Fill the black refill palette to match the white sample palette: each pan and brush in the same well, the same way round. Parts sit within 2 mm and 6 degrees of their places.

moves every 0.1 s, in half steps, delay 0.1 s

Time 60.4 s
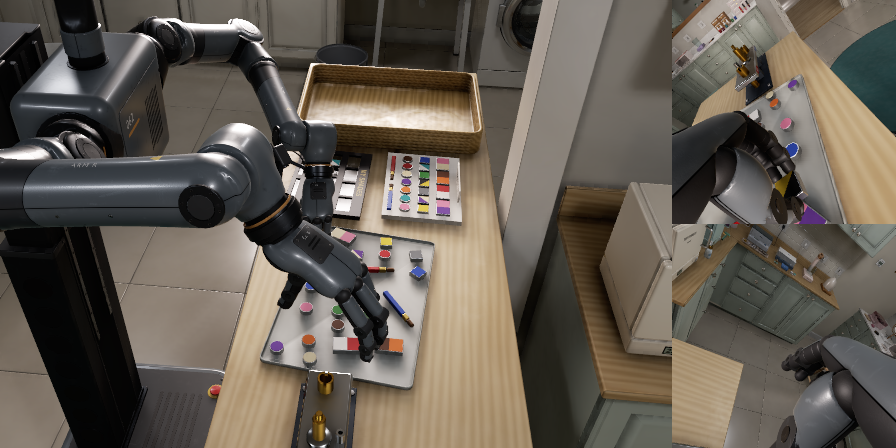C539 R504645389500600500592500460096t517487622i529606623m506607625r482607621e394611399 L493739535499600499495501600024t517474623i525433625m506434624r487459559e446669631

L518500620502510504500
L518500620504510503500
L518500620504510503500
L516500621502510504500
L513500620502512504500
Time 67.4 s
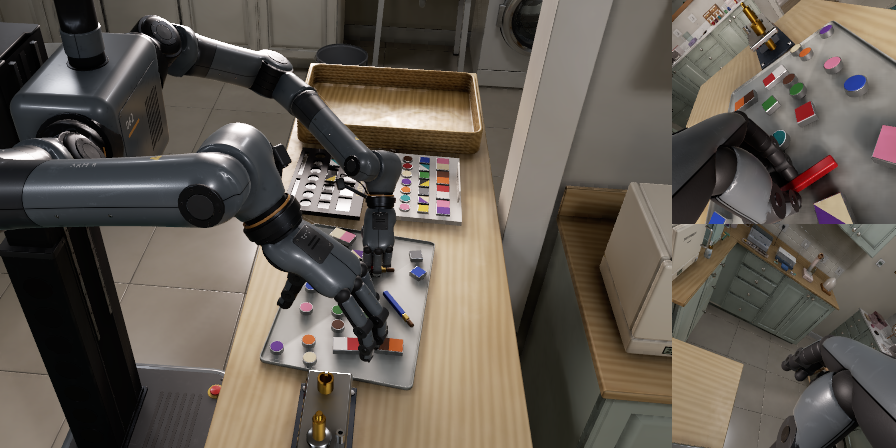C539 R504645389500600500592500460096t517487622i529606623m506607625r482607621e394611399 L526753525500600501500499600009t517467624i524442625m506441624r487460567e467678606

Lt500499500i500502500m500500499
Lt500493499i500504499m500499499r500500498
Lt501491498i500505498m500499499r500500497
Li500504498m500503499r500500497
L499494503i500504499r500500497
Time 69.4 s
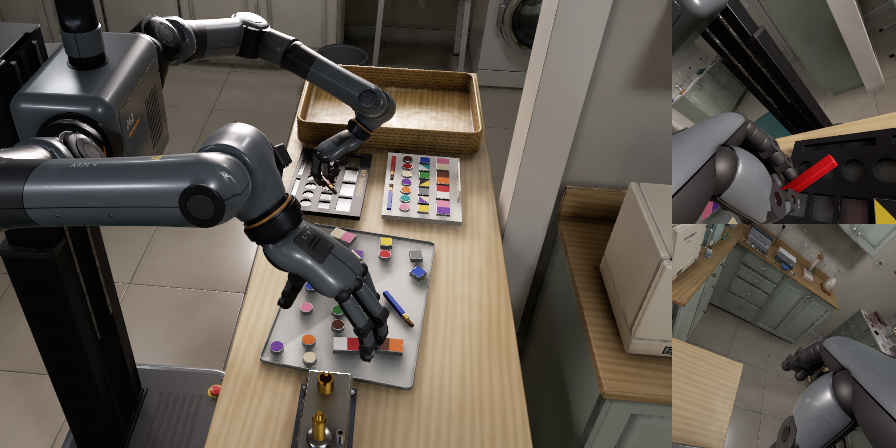C539 R504645390500600500592500460096t517487622i529606623m506607625r482607621e394611399 L498739592488599495590513541007t517467624i524443625m506443624r487459558e452665628

L453502617489560506500e468478524
L452504620489558506500e468476524
L455512609491552505500
L464524588492544502500
L476532561494530501500
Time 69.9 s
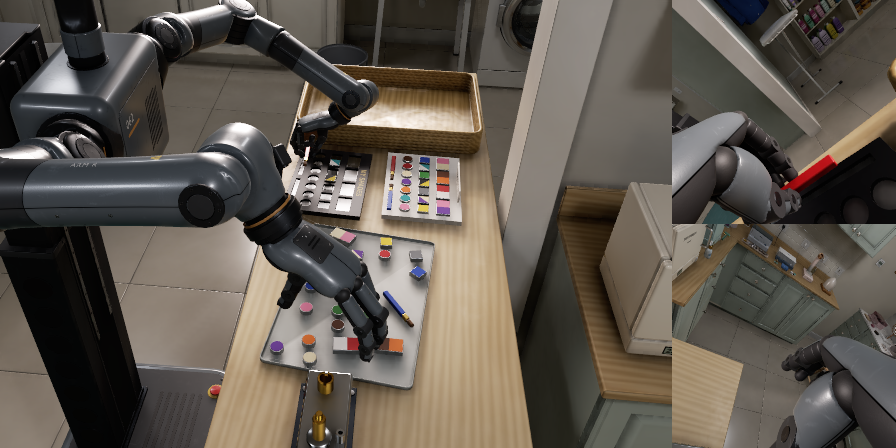C539 R504645390500600500592500460096t517487622i529606623m506607625r482607621e394611399 L486741623481598494598518489007t517467624i524443625m506443624r487459558e444659635

L489534529498514501500
L497526506
hold
hold
hold
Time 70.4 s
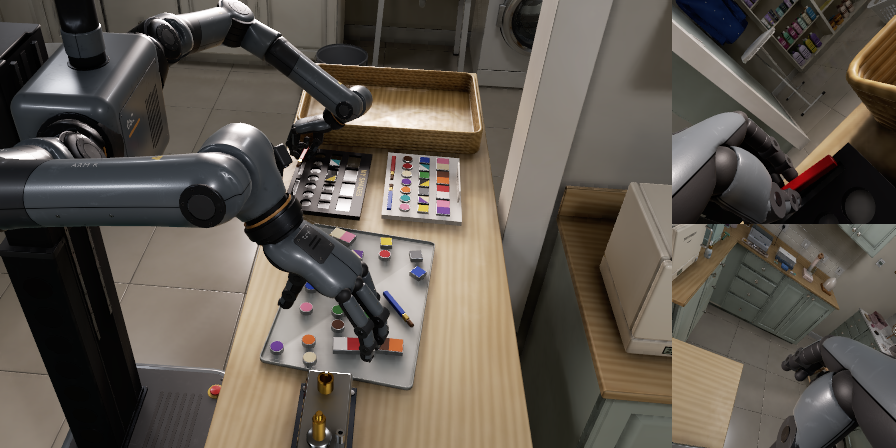C539 R504645389500600500592500460096t517487622i529606623m506607625r482607621e394611399 L484747628480598494596518480007t517467624i524443625m506443624r487459558e442661635

L500506500504500498500
L502510499506500499500
L504510498
L504508500
L504506500
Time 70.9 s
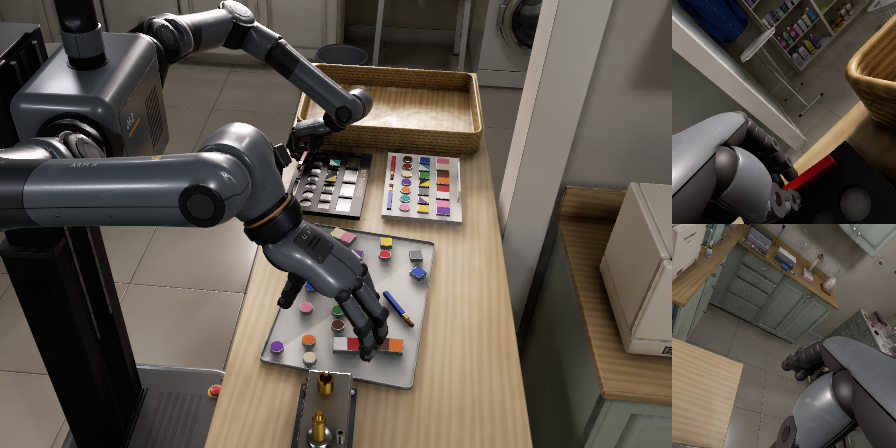C539 R504645389500600500592500460096t517487622i529606623m506607625r482607621e394611399 L484749628480598496596518480007t517467624i524443625m506443624r487459558e443662635

L504502500499500498500
L502502504499498494500
L497502506499498489500
L496502505499498485500
L495502503499498482500t501495499i500503499m500502499r500499500
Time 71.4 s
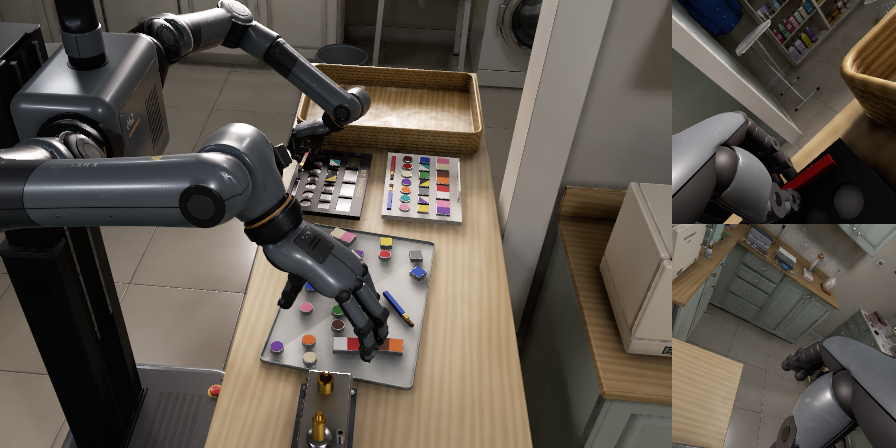C539 R504645389500600500592500460096t517487622i529606623m506607625r482607621e394611399 L485750629486599495597513481007t516467624i524443625m506443624r487459558e442661635

L492502502499498482500t500498500i500501500m500501500r500499500
L494502501498498483500t500501500i500499500m500499500r500501500
L497502499499500489500t500501500i500498500m500499500r500501500
Lt500502500i500498500m500498500
Lt500502500i500497500m500497500
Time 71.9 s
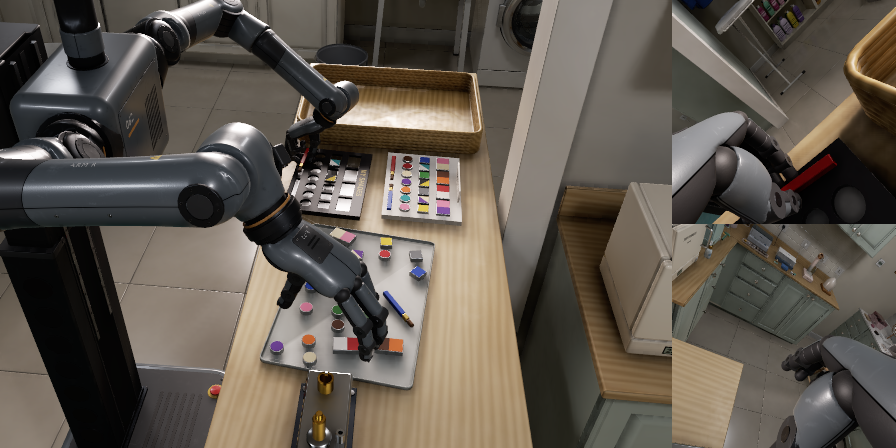C539 R504645389500600500592500460096t517487622i529606623m506607625r482607621e394611399 L484751629500600495598499482010t516468624i524442625m506441625r487459558e436656639

Lt500504500i500496500m500496500
Lt500502500i500495500
hold
Li500497500
L498498501i500498500
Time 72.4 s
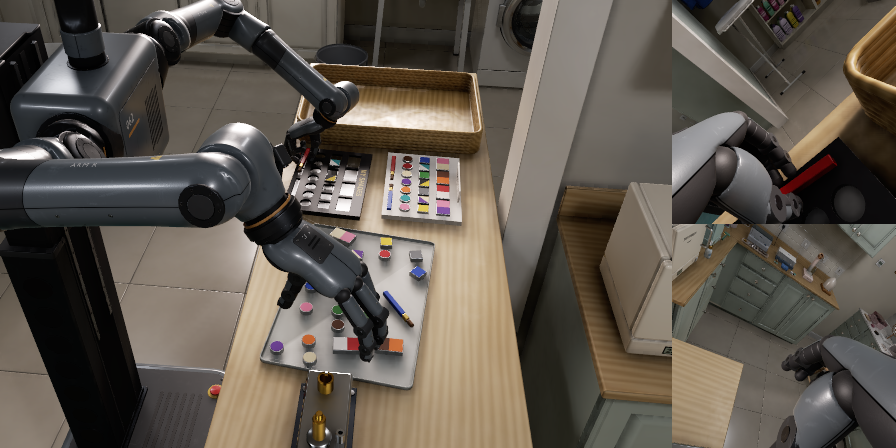C539 R504645389500600500592500460096t517487622i529606623m506607625r482607621e394611399 L484751629500600495598499482018t516471624i525437625m506437625r487459558e436656639

L500488500t500499500i500498500r500500503
L500478500i500499500r500501506
L500482500i500501500
Lr500500505
Lr500500503
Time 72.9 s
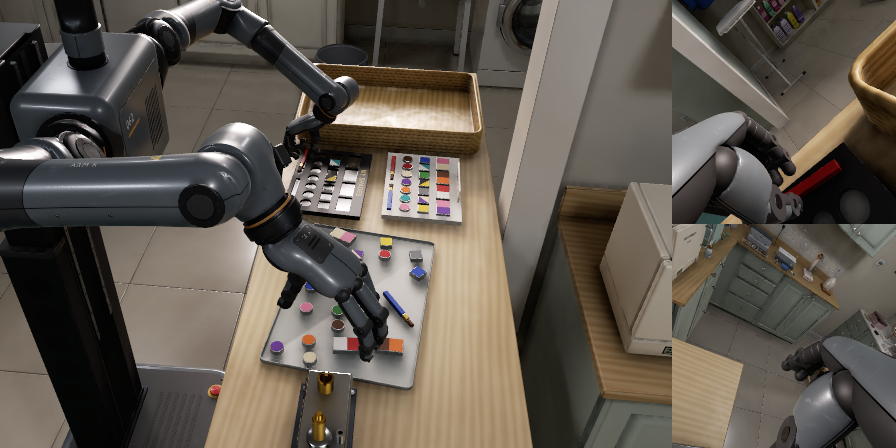C539 R504645389500600500592500460096t517487622i529606623m506607625r482607621e394611399 L484747629500600495598499482017t516471624i525436625m506437625r487460563e435654639

hold
Lr500500501
Lt500504500i500494501m500503497r500500501
Lt500517502i502480503m500514486
Lt500531501i503467501m500520468
Lt501536498i503468498m500514460
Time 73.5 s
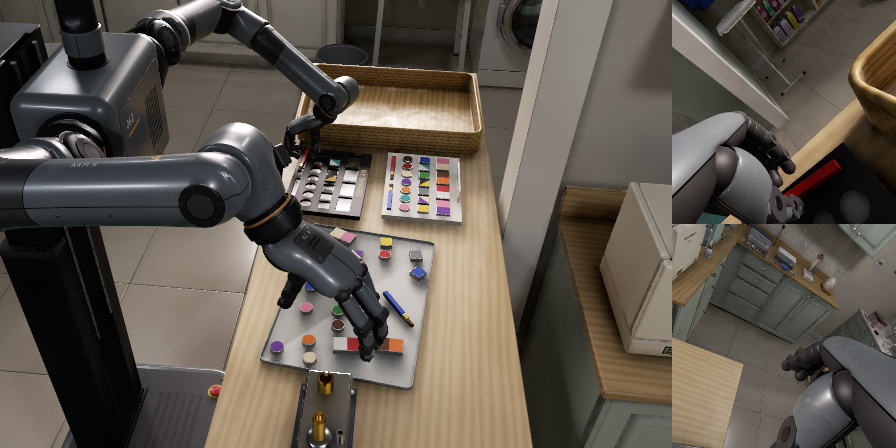C539 R504645389500600500592500460096t517487622i529606623m506607625r482607621e394611399 L484747629500600495598499482023t516476625i526429627m506443620r487460566e435654639

Lt501527496i502478496m500504471
Lm500501485
Lm500501494
Lm500500495
Lt500497501i500501500
